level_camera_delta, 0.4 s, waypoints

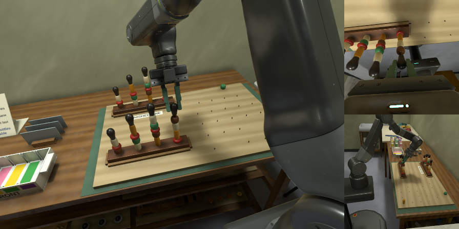R -26 340 473, 9 87 -49, 98 0 18, 24. Base. Camera 533, -6 61 79, 100 9 0

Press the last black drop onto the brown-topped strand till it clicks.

R500514500500500500491 B501500500
